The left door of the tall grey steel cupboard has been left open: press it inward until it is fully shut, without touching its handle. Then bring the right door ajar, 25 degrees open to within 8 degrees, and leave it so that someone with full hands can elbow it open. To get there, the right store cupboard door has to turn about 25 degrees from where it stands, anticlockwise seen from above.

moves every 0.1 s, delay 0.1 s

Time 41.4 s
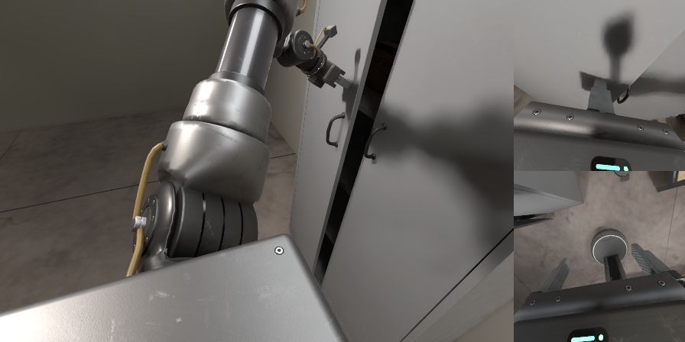C539 R599575269500600500530500405110e568485209 L568572435581552529532504405000e505502364

L524499504
L521500504500500498500
L519499503
L516500504500500498500
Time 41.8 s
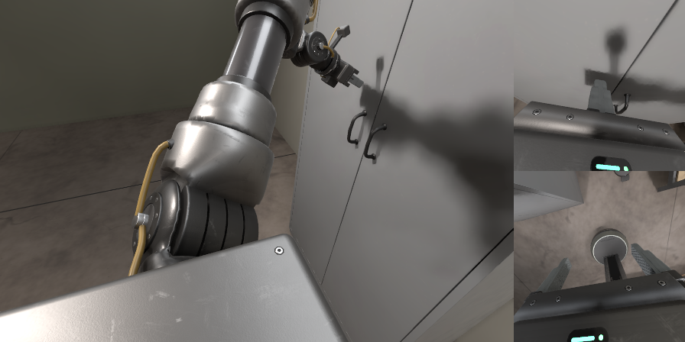C539 R599575269500600500530500405110e568485209 L577572437582550529532503405000e510505365

L515499503
L513500503
L512500503
L510500503500500499500
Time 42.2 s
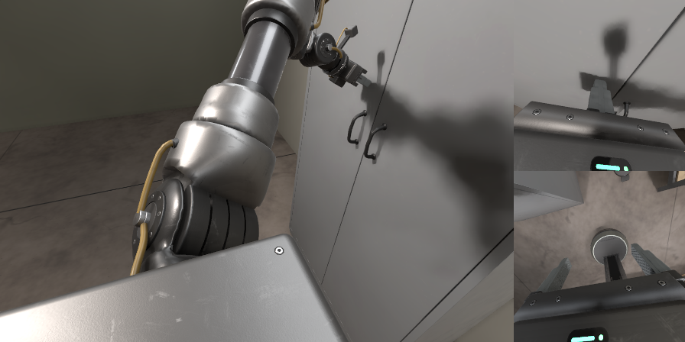C539 R599575269500600500530500405110e568485209 L583572438582549529531503405000e512508366

L507499502
hold
L501499500
hold
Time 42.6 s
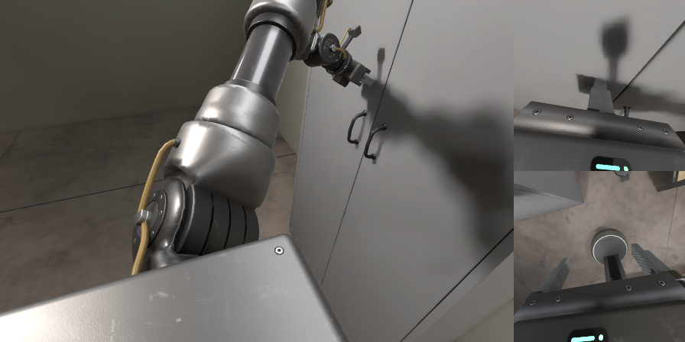C539 R599575269500600500530500405110e568485209 L586572439583548529531502405000e513509366

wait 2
L499500499500500500510
L490500496500500500506
L479501492500501500509
L467502487
L461505483499502501513
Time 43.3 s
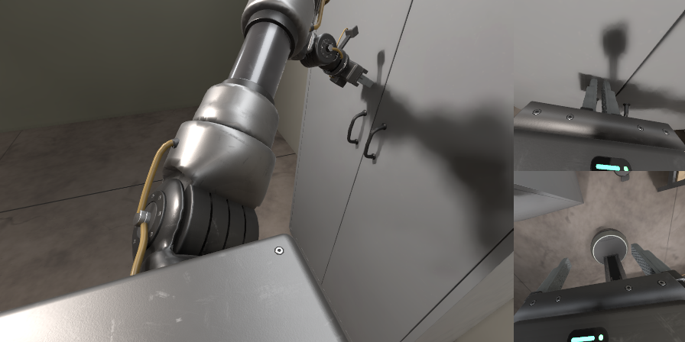C539 R599575269500600500530500405110e568485209 L582573438583548528531503405006e511508366

L462513477499504503500
L469523472498507505517
L484534467497510507500
L498541465497513509516
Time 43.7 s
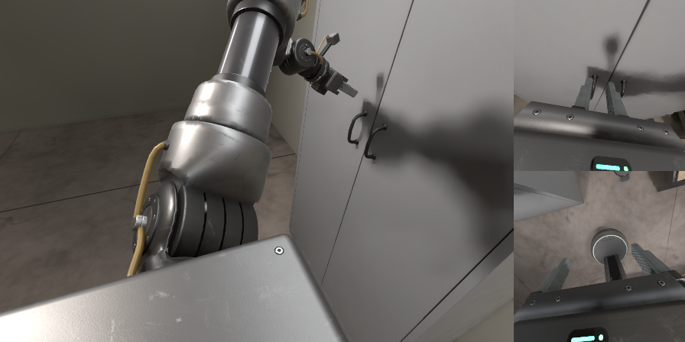C539 R599575269500600500530500405110e568485209 L568577430583551524527502404033e506503365

L510543466497514511500
L514542469497514511506
L513532476498511508500
L509522483499508505500
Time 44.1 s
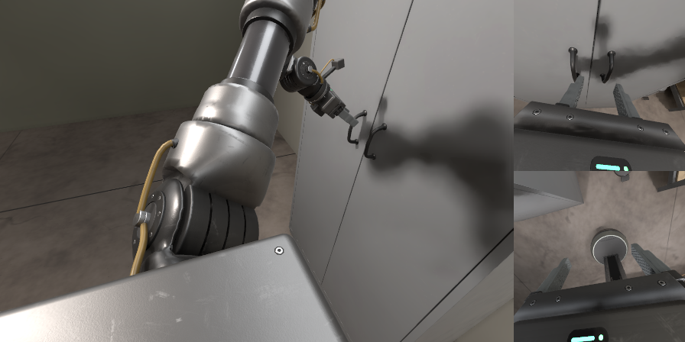C539 R599575269500600500530500405110e568485209 L570593417578562508510501400055e512508366

L505511491499504503500
L501504496
hold
hold
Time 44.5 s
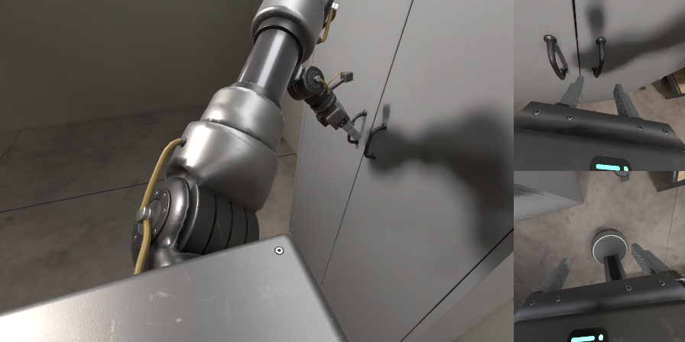C539 R599575269500600500530500405110e568485209 L572599412575566502502500400055e516511366

hold
hold
L509507500500500500496
L518514500500499500491
L526521501
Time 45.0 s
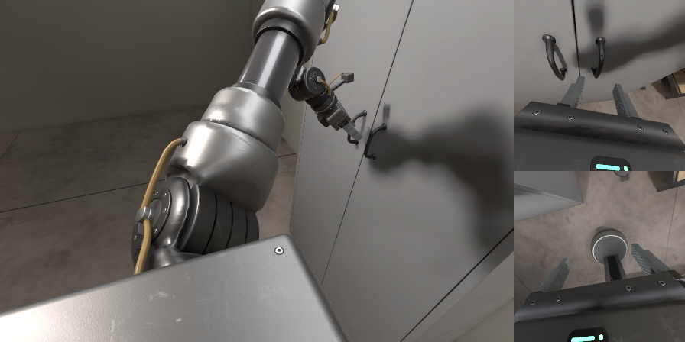C539 R599575269500600500530500405110e568485209 L573600412575566502502500400053e517512366

L528522501500499500494e521521501
L524520501e524522499
L520516500500500500493e524521497
L515512500e519517497
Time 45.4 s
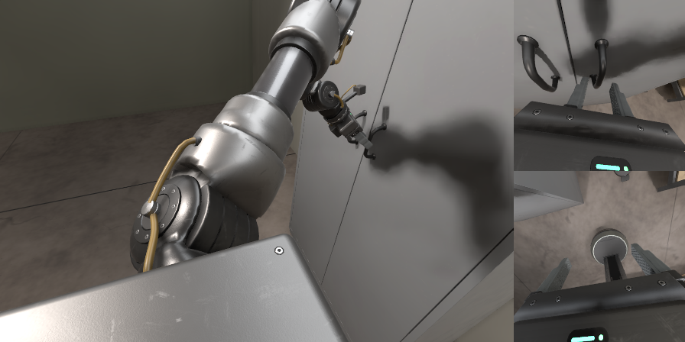C539 R599575269500600500530500405110e568485209 L583608413575566502503500400040e525520367

L512510500e514514497
L507506500e509509498
hold
hold
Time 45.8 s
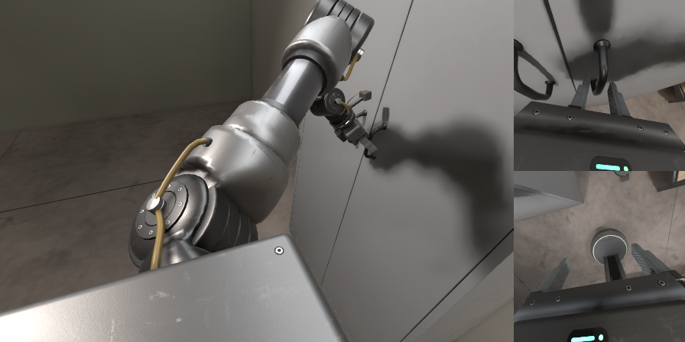C539 R599575269500600500530500405110e568485209 L588612413575566502503500400033e531525366

L499499499500500500467
hold
hold
L500500500
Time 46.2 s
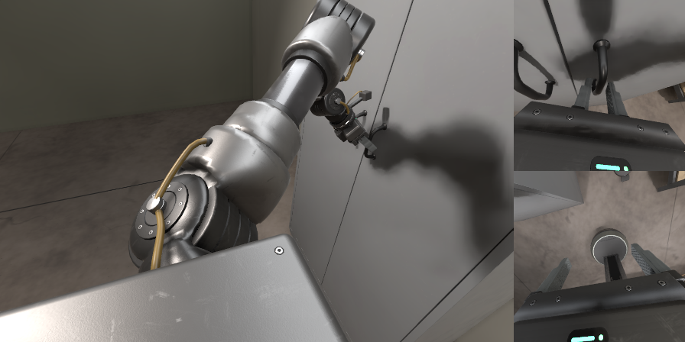C539 R599575269500600500530500405110e568485209 L588612413575566502503500400019e531525366

hold
L501500499
L499500498
L493500495501497500500e506495494
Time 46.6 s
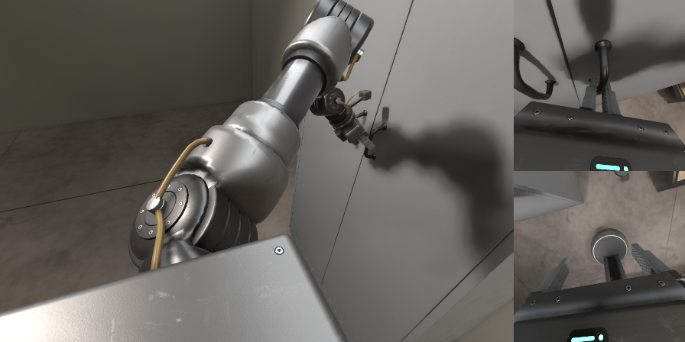C539 R599575269500600500530500405110e568485209 L588612413575566502503499400011e531526366

L485500492501495500500e511492490
L477500487501492500500e511487487
L471500484501491500500
L468500481501490501500
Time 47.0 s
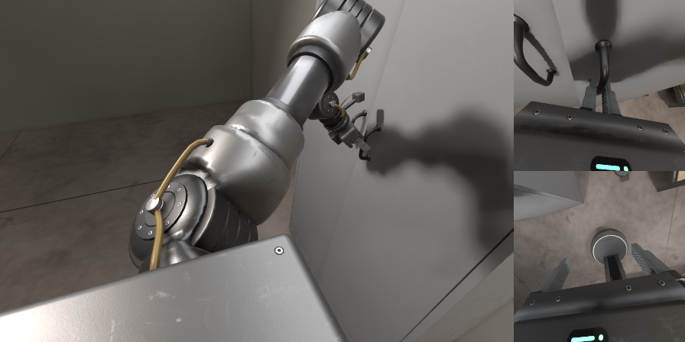C539 R599575269500600500530500405110e568485208 L581612410575566508512499401011e533523363

L469500480501490501500
L471500479501490501500
L472500479501490501500
L472500478501490501500
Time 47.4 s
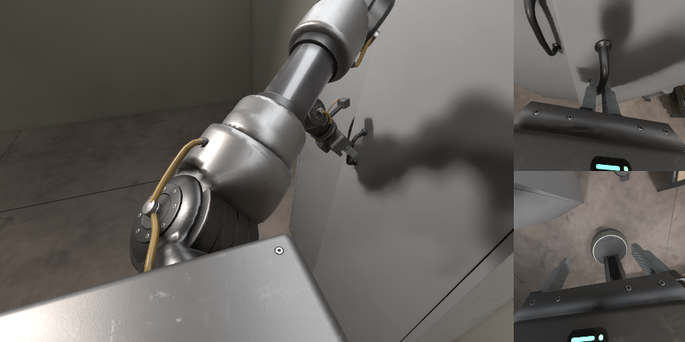C539 R599575269500600500530500405110e568485209 L569612403573565519526499403011e533516360

L473500477501490501500
L475500476501490502500
L477500477501491502500
L482500481501493502500
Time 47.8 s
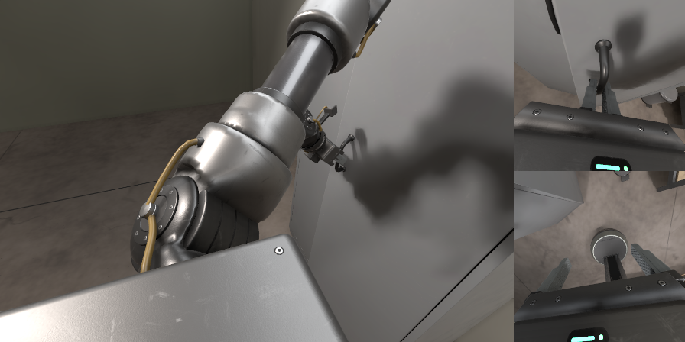C539 R599575269500600500530500405110e568485209 L559612394570565529540499408011e532512358

L487500485501495501500
L493500491
hold
hold
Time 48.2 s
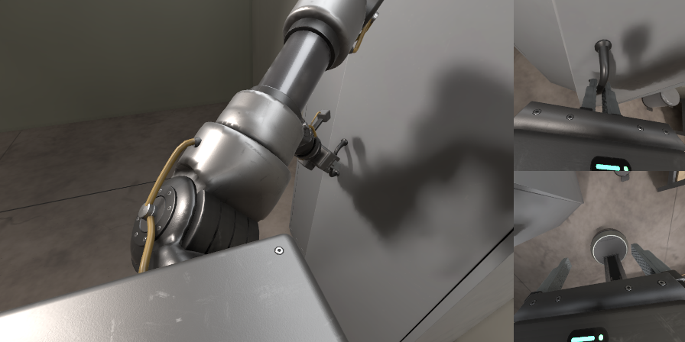C539 R599575269500600500530500405110e568485209 L554612390568565534546499411011e530510358

hold
L500501499501500502524
hold
hold
L500499500500501500500
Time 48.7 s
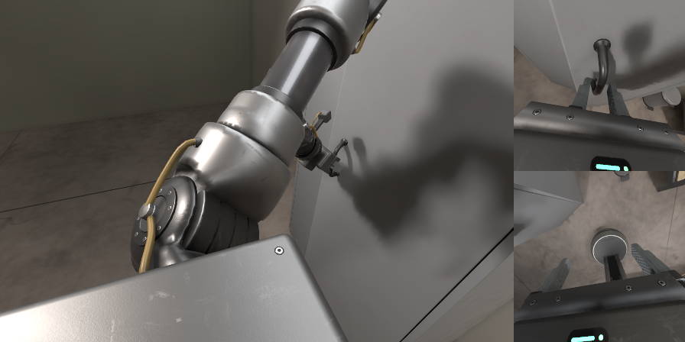C539 R599575269500600500530500405110e568485209 L554612390567566534546500411035e531510358

L495499498500501500509
L487500494
L479500489500500500512
L474500487e459494519
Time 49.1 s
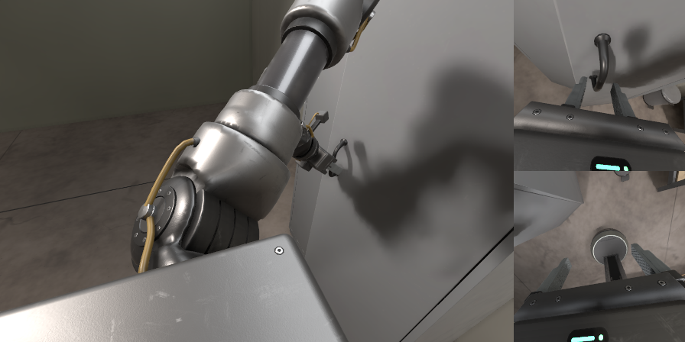C539 R599575269500600500530500405110e568485209 L551612388567566534545500411051e529510359

L470501486499500501514e453492519
L466504487498500502500e457495517
L463508492497500505517e475499510
L461512497496500509500e488500504
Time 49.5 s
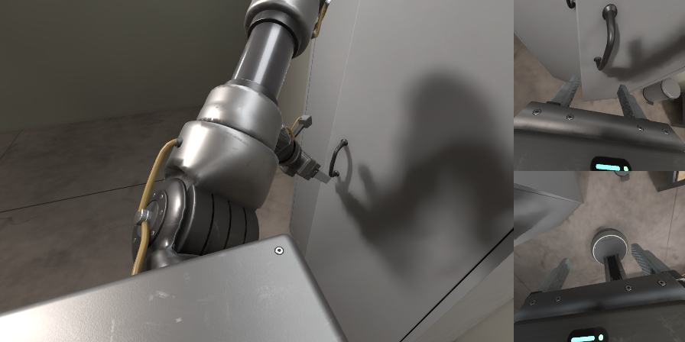C539 R599575269500600500530500405110e568485209 L539613383566568533545500411077e514508366

L460515501495500511518
L460517502494500512500
L463516502494500511509
L472511502495500509500
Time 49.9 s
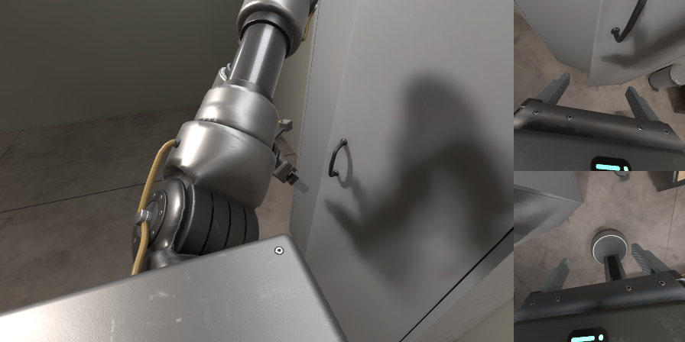C539 R599575269500600500530500405110e568485209 L523619384555579528545500411109e510509367

L481507501497500506500
hold
L498501500
hold
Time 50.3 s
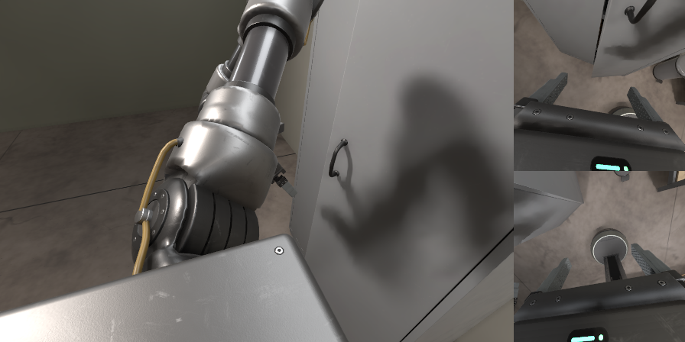C539 R599575269500600500530500405110e568485209 L517621384550583525545500411110e511510368

hold
hold
hold
hold
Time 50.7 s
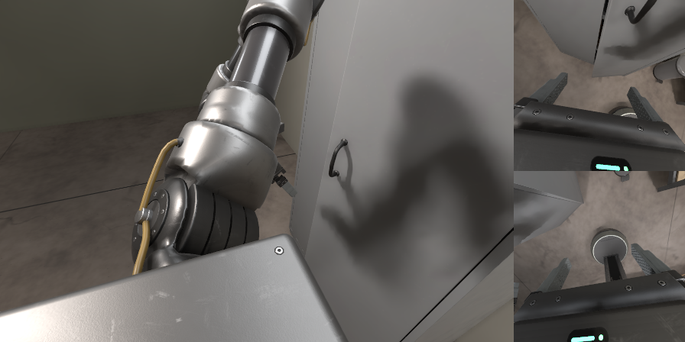C539 R599575269500600500530500405110e568485209 L517622384550583525545500411110e511510368

hold
hold
hold
hold
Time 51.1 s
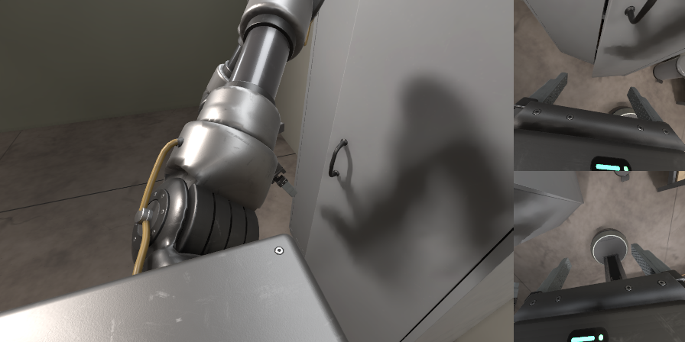C539 R599575269500600500530500405110e568485209 L517622384550583525545500411110e511510368

done
